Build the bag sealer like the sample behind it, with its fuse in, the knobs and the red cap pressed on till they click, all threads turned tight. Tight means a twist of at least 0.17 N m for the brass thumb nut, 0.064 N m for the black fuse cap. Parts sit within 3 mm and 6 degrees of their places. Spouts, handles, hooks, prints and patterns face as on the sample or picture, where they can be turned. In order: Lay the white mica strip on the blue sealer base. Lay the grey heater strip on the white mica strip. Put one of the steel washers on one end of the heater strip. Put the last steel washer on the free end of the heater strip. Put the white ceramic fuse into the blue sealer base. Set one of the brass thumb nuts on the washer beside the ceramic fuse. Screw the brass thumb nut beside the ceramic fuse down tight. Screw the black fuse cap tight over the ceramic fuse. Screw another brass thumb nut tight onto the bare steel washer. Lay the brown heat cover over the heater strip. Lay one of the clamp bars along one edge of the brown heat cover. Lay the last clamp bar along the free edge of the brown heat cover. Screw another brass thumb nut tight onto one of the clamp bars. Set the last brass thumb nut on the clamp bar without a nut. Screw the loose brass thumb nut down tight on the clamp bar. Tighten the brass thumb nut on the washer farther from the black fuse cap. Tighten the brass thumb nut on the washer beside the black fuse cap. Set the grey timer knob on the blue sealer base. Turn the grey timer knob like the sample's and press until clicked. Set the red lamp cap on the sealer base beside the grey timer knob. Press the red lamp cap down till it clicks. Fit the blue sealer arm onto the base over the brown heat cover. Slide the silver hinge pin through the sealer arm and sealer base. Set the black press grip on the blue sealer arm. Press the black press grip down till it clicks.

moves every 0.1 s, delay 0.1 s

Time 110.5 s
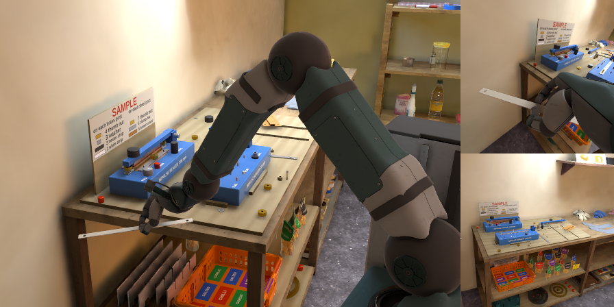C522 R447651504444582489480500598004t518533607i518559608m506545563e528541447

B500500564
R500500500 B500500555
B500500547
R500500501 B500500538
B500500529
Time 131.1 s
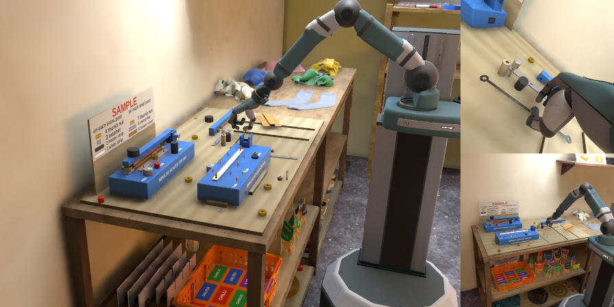C522 R513667723498600494405500532005t518533607i518561608m506543574e602551706

R499513500
R501506500
R501502500
hold
hold
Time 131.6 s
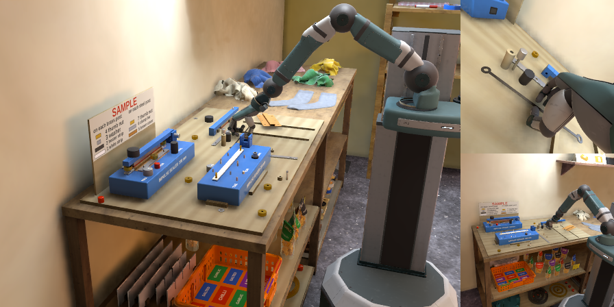C522 R512673723498600494405500532005t518533607i518561608m506543574e599555707

Rt500505500i500495500
hold
Ri500495500
Ri501495500
Ri501495500
Rt500501500i501495500
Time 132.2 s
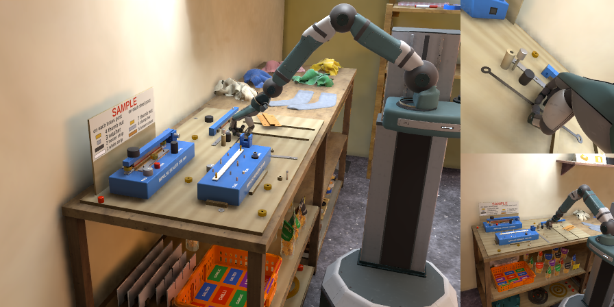C522 R512673723498600494405500532000t518538607i519556608m506543574e599555707

Rt500503500i500499500
Rt500501499i500499499m500500499
Rt500502498i500497498m500500497
hold
Rt500503498i500496498m500500497
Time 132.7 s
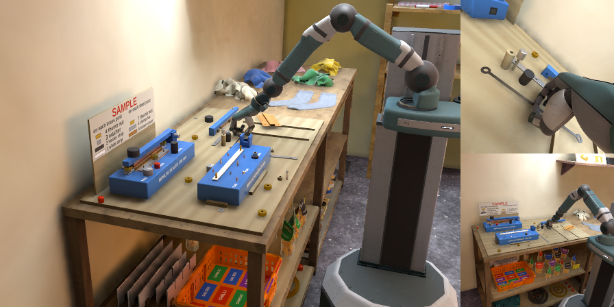C522 R512673723498600494405500532000t518538606i519553608m506543573e599555707

Rm500500497
Rm500500497
Rm500500497
hold
R500498500m500500497
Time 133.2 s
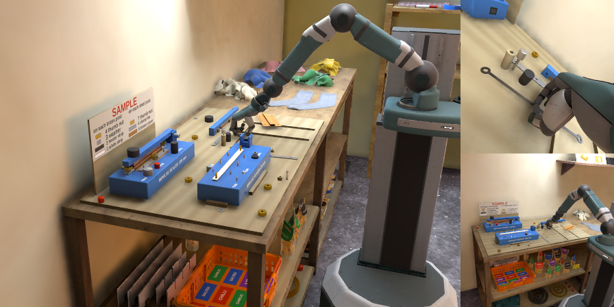C522 R512673723498600494405500532000t518537606i519553608m506544568e599555707

R500495500
R500491500
R500488500
R500479500
R500467500
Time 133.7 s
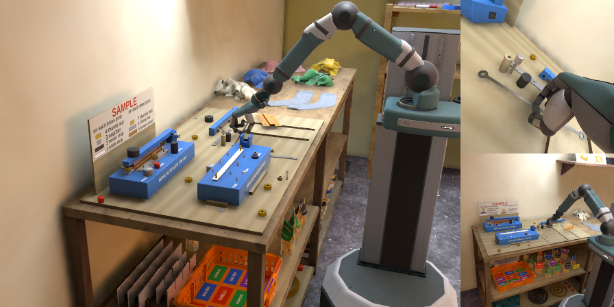C522 R512669723498600494405500532000t517537607i519552608m506544566e600553706

R500462500
R501466500
R501477500
R500489500
hold
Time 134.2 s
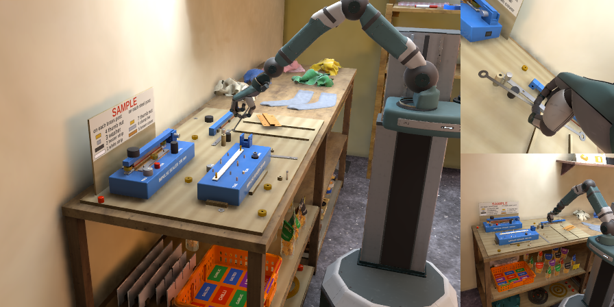C522 R512653723498600494405500532000t517537607i519552608m506544566e607544705

hold
hold
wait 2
B505500500
B515500500
B526500501
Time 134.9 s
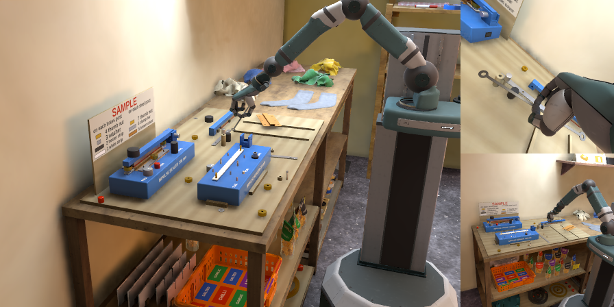C522 R512653723498600494405500532000t517537607i519552608m506544566e607544704

B536500501
B545500501
B553500501
B559500502
B565500502
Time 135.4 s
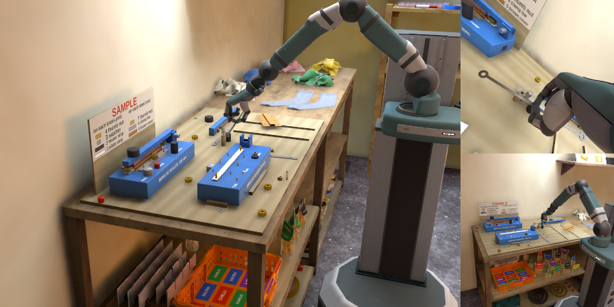C522 R505653703498600494405500532000t517537607i519552608m506544566e601544685

B568500502
B569500502
B569500502
B567500502
B563500502
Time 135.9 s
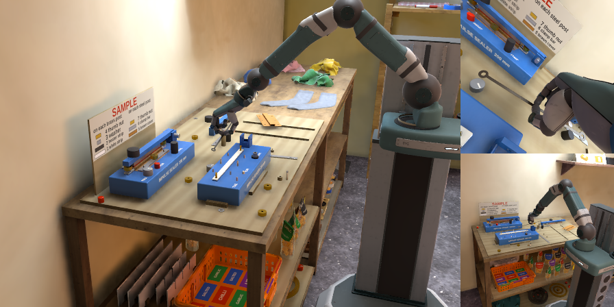C522 R494653668498600494405500531000t517537607i519552608m506544566e590544651

B558500502
B551500502
B543500501
B534500501
B523500501
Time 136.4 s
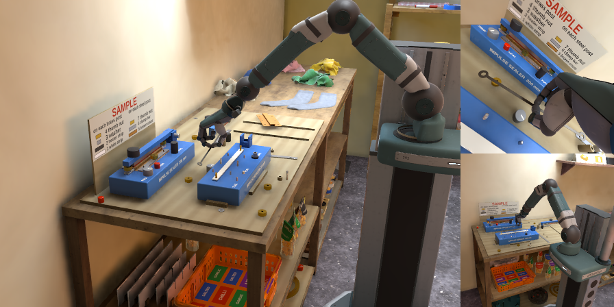C522 R485653639498600494405500531000t517537607i519552608m506544566e581544622

B513500500
hold
hold
hold
hold
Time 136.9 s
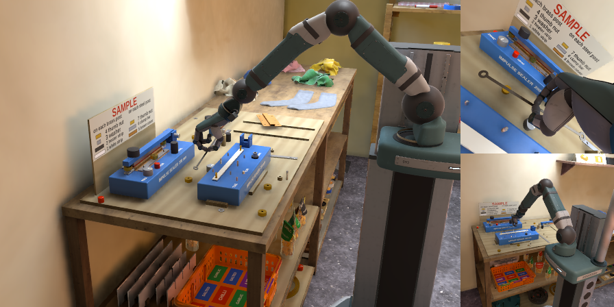C522 R483653633498600494405500531000t517537607i519552608m506544566e579544616

hold
R509495494499501500500
R519491487497502501500
R529492479496503502500
R535498475495504502500
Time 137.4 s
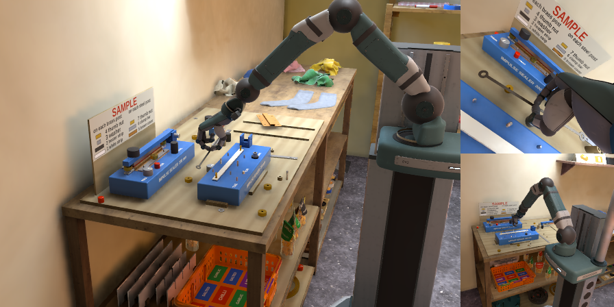C522 R486651631497600492405500532000t517537607i519552608m506544566e581541615

R532502477495504501500
R525503481496503501500
R514502488
hold
Rt501504498i500498500m500501500
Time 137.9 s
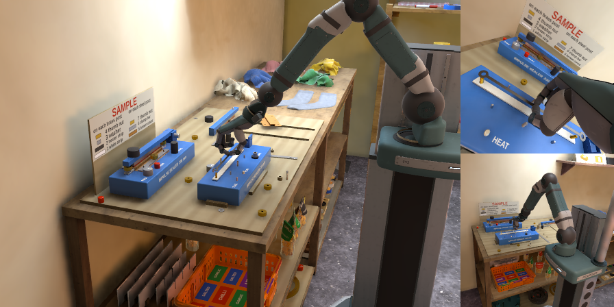C522 R501651620493599485407499537000t517537607i519552608m506544566e589533611

hold
R500500500
hold
R500502500
R500504500
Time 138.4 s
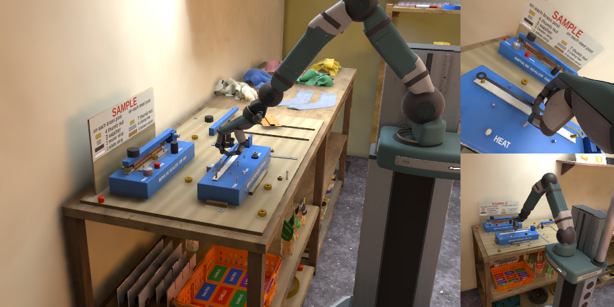C522 R501651620494599485407500537000t518537607i519552609m506544565e589533611

R500504500499501500500
hold
R500500500500500500500
hold
hold
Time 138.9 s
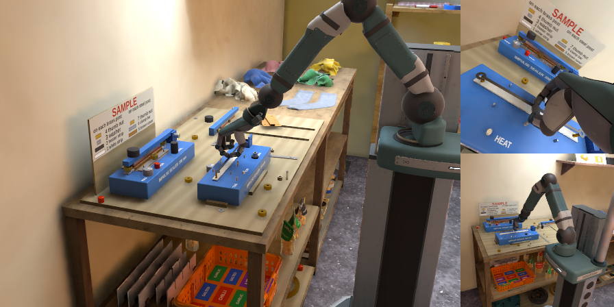C522 R500652620494599484407500538000t518537607i519552609m506544565e588534611

R500502501499502500500
R500504501498503501500
hold
hold
R500500500i501497498
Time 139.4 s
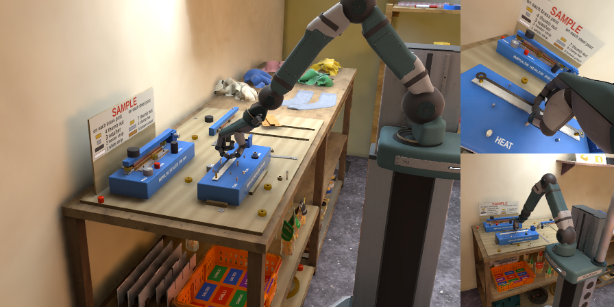C522 R500654620493598483408500540000t518538607i519552609m506544565e588535611

hold
hold
hold
R500499501
R499500501
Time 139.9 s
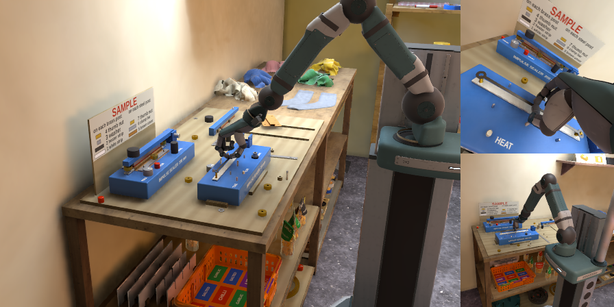C522 R500654620493598483408500540000t518537607i519552608m506544566e588535611

R499501500
R500502500
R500502500
R501502500
hold
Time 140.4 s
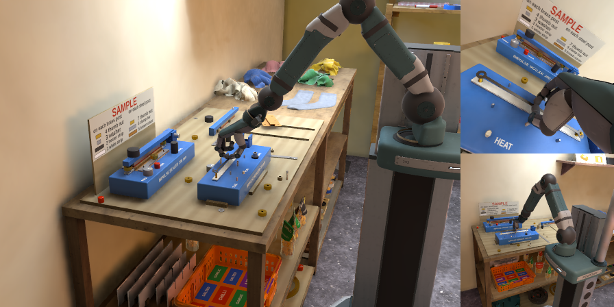C522 R500654620493598483408500540000t518537607i519552608m506544566e587535611

R500500500
hold
hold
R500500500499501500500
R500501499
R500502499
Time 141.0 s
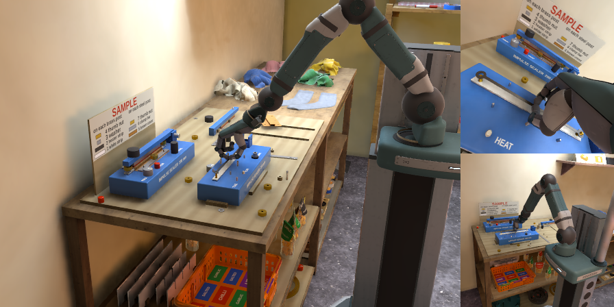C522 R500654620492598483409500541000t518537607i520552608m506544566e587535611

R500503500
R500503500
R500503500
R500503500
hold
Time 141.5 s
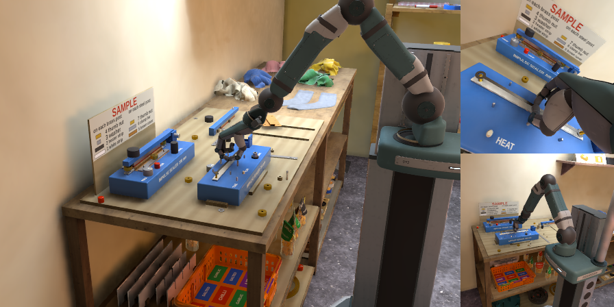C522 R500655620492598482409500541000t518537607i520552608m506544566e586536611

hold
hold
hold
hold
hold
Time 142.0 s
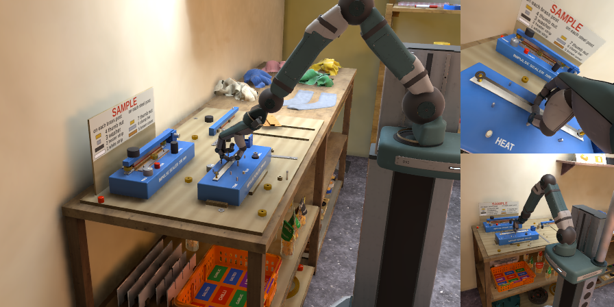C522 R500655620492598483409500541000t518537607i520551608m506544566e586536611

R500501500
R500500500499501500500
R500501500
R500502500
R500503500
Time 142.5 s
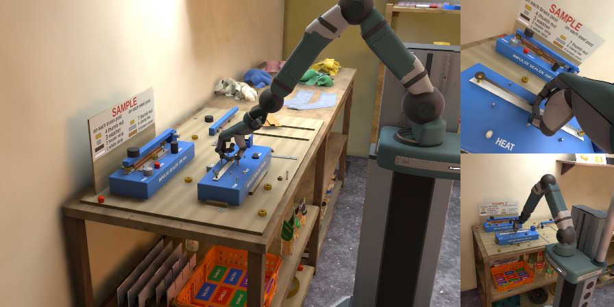C522 R500655620491598482409500542000t518537607i520551608m506544566e587536611

R500504500
hold
hold
hold
R500502500499501499500
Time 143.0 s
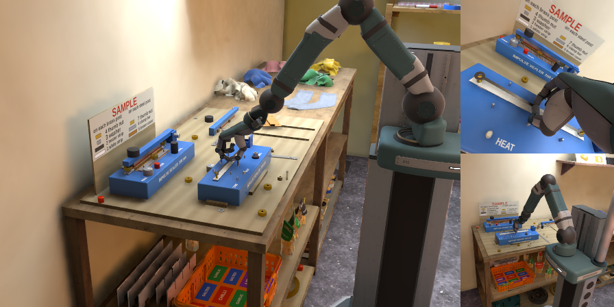C522 R500656620491598482409499542000t518537607i520551607m506544566e586536611

R500500500
R499501500
R499502500
R500503500
R500504500
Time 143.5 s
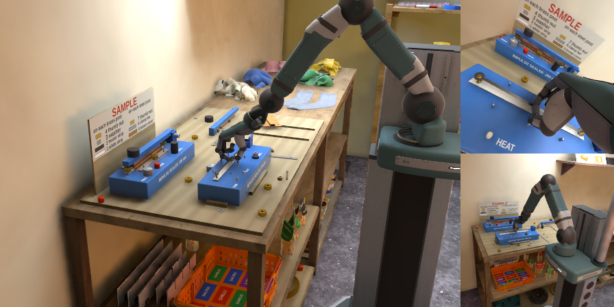C522 R500655620491598481409500542000t518537607i520551608m506544566e586536611

hold
hold
hold
R500489500
R500477500500501500500
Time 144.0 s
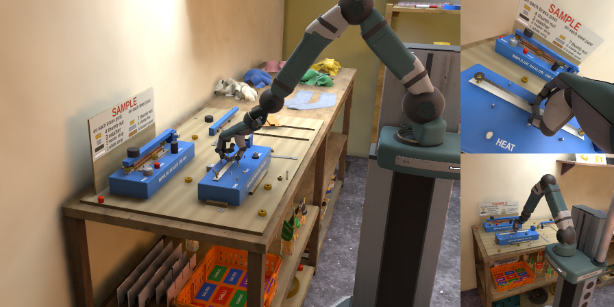C522 R500655620491598482409500542000t518537607i520551608m506544566e586536611

R500479500t502505497i500499499
R501491500
hold
R500500500500500500500
hold
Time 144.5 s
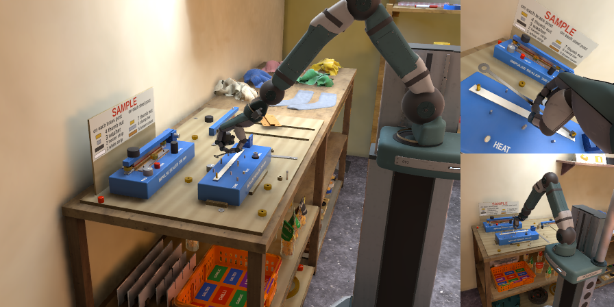C522 R500649620490598481410499543000t518538606i519552608m506544566e591532611

hold
R500504500
R500507499
R500509499
R500509500500500499500
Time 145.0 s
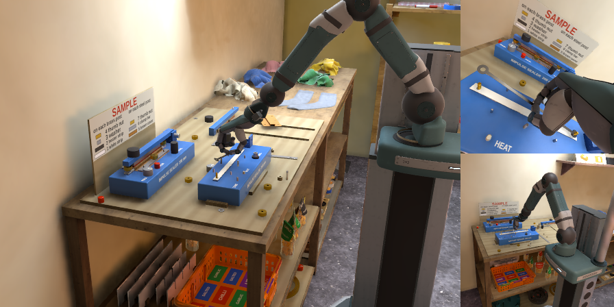C522 R500651620490598481410499543000t519538606i519552607m506544566e590533611

R501509500
R501507500
R501505499
hold
hold
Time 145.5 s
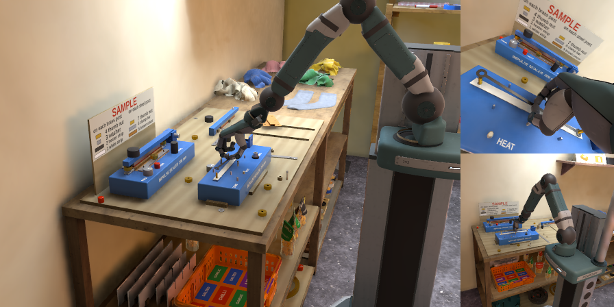C522 R501654620491598481410500543000t519538606i519553608m506544566e588535611

hold
R500499500501498500500
R500499500502497499500
R500500500503496499500
R500500500503496499500
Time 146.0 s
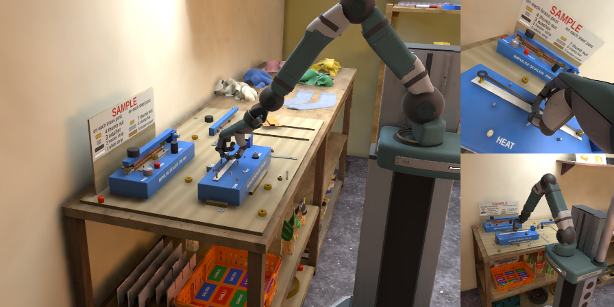C522 R501654620492598483408500540000t519538606i519553608m506544566e588535611

R499500500502497499500
R499500500502497499500
hold
Rt499504498i500497498
hold
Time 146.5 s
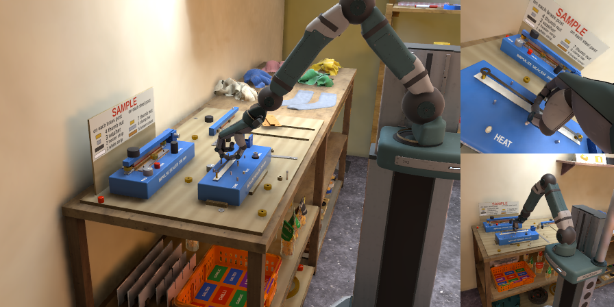C522 R501655620495599486407500536000t519538606i519553608m506544566e587535611

R500499500
hold
hold
R501500500
R502500499
R501501499
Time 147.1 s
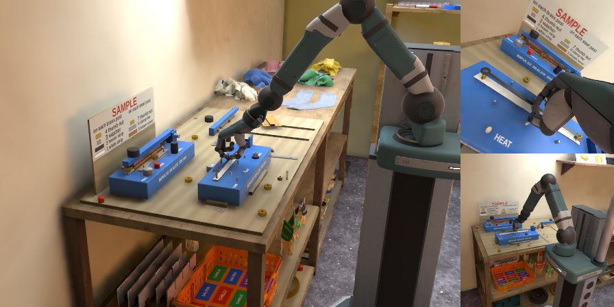C522 R501654620495599486407500536000t519538606i519553608m506544566e587535611

R500501500
R500502500
R500502500501499499500
hold
hold
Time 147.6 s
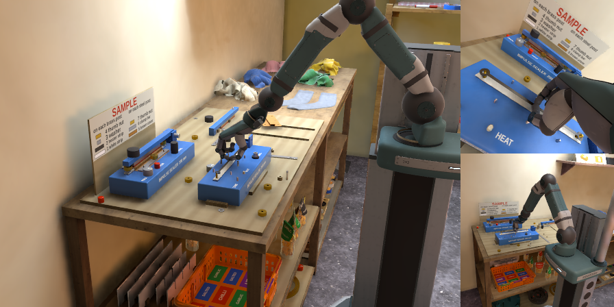C522 R501655620495599486406500535000t518538606i519553608m506544566e587535611

hold
hold
hold
R499500500501499500500
R499500500501498500500
R500500500502498500500
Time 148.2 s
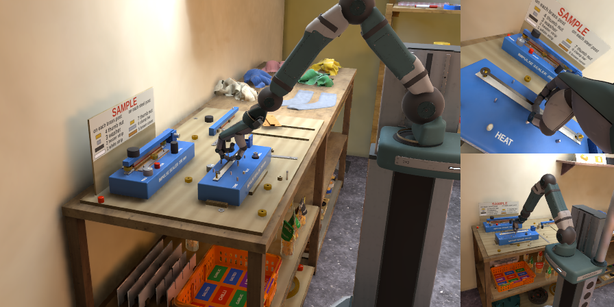C522 R501655620496599487406500534000t518538606i519553607m506544566e587535611

R500500500502497500500
hold
hold
hold
Rt500502499i500499500
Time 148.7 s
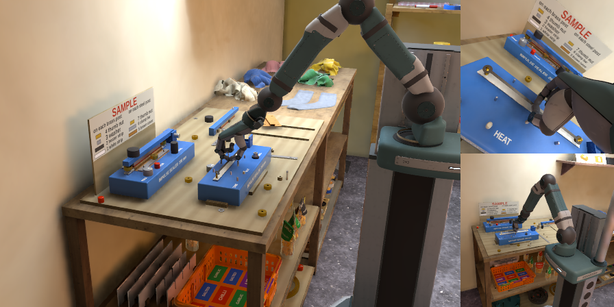C522 R501655620496599489405500531000t518538606i519552607m506544566e587535611

Rt501500500i500499500
Rt500498500i500502500
Rt500496500i500505500
Rt499494500i499508500m500500502
Rt499497500m500501503
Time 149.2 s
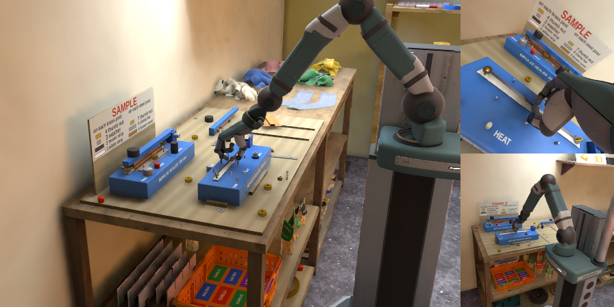C522 R501655620496599489405500531000t519535606i519556607m506544566e587535611

Rm500500506
Rm500500502
R500498500m500500502
R501493500m500500502
R501486500
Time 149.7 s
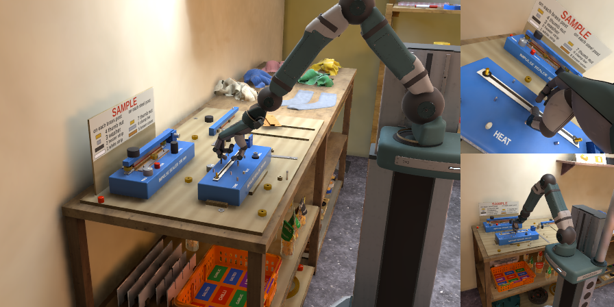C522 R501655620496599489405500531004t518533606i518561607m506545570e587535611

R500481500m500500502
R500483500m500500502
R500491500
Rm500499501
Rm500499501
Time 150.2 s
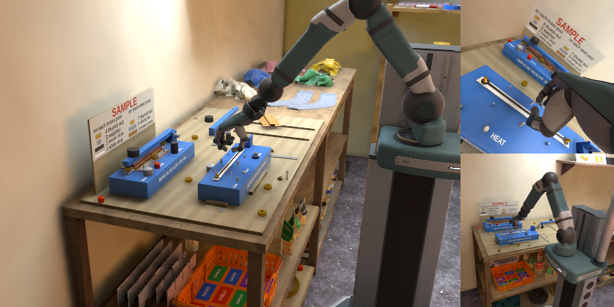C522 R501648620496599489405499531004t518533606i518561607m506544573e591532610

hold
B503500500
B513500500
B527500500
B540500501
B551500501
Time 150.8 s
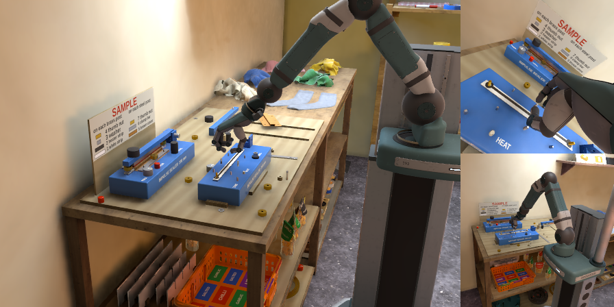C522 R499648615496599489405500531004t518533606i518561607m506543574e590532605

B558500501
B562500501
B563500501
B560500500
B554500500
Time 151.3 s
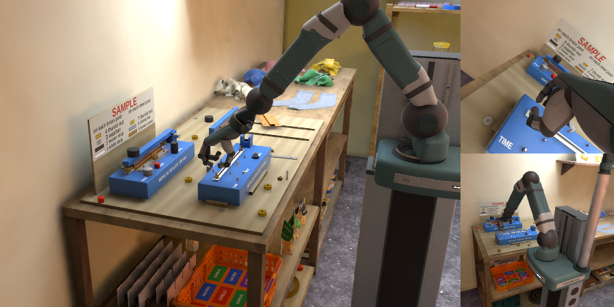C522 R490648585496599489405500531004t518533606i518561607m506543574e580532576

B544500500
B532500500
B518500500
hold
hold
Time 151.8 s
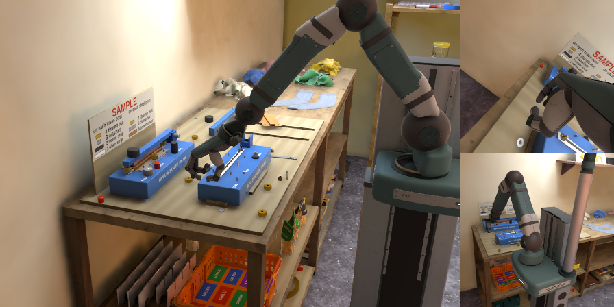C522 R483648565496599489405500531004t518533606i518561607m506543574e574532556

hold
hold
hold
hold
hold
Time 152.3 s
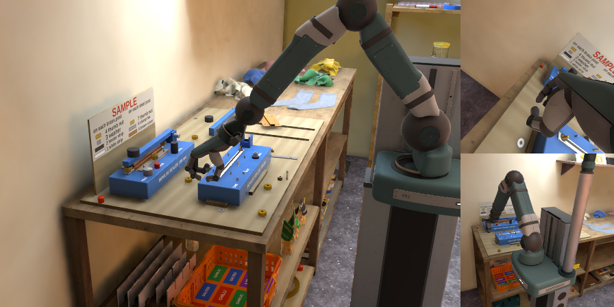C522 R483648565496599489405500531004t518533606i518561607m506543574e574532556

R507508503502498499500t500495501i499505501
R514517506504497499500
R519525510505495499500t500496500
R522528512506495498500
R520526510506495498500
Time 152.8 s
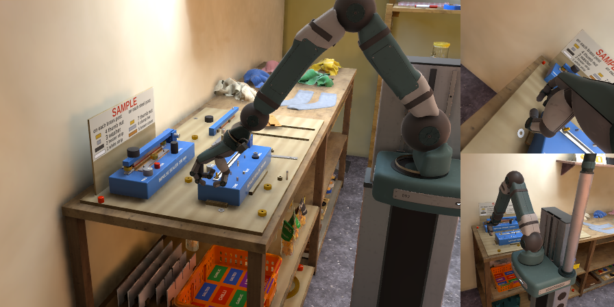C522 R488654568498600494404499527011t518529607i517565608m506543574e573533557

R516520508504496499500
R509511505502498499500
hold
hold
hold
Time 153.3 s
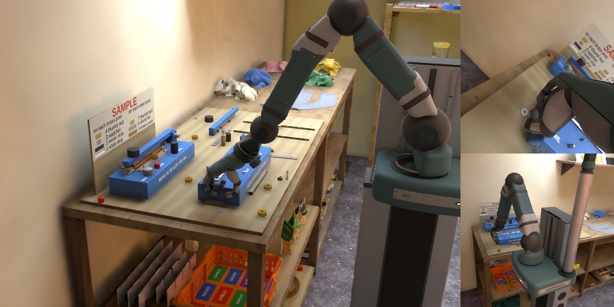C522 R495663572500600500402500521011t518528607i517566608m506543574e570535559

R500510501
R500521501
R499525500
R499521500
R500515500
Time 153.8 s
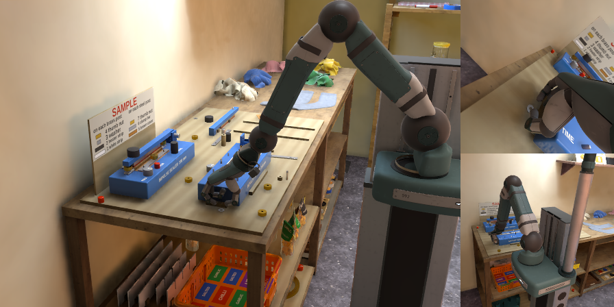C522 R495671572500600500402500521011t518528607i517566608m506543574e565539561

R501510500
R500505500
Ri500501500
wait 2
Rt500505500i501496501
hold
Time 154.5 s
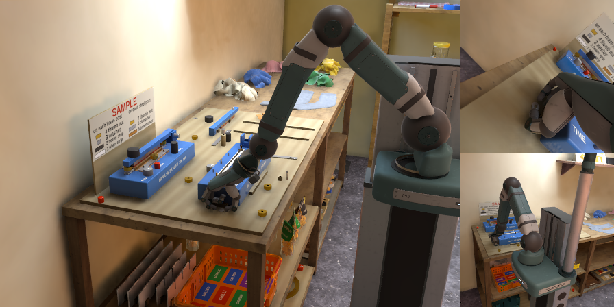C522 R495674572500600500402500521011t518528606i518565607m506543574e562542561

Ri500495500
Rt500502500i500495500
Ri500495500
Rt500498500i500498500
Rt500499499i500499499m500500499
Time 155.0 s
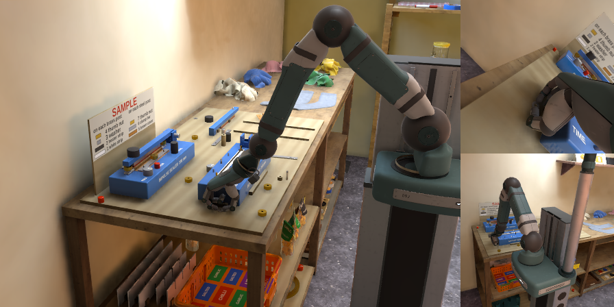C522 R495674572500600500402500521004t518533607i518560608m506543574e562542561

Rt500503498i501496498m500500497
hold
Rm500500497
Rm500500497
Rm500500497
